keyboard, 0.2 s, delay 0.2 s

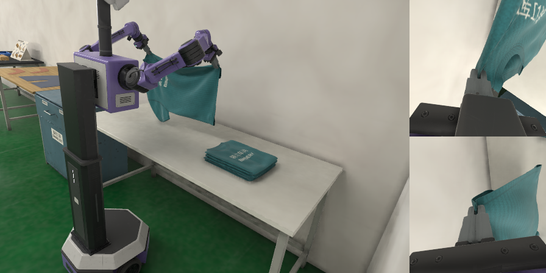R 87 200 1582, 44 71 55, -44 70 -56, 4. L -382 198 1962, 44 71 55, -45 70 -55, 3. Base. Camera 696, 3 38 92, 100 -9 0

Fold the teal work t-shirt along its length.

R> d3 r13 w3 i1 l1 x3 L> d5 r14 w4 i1 l1 x2
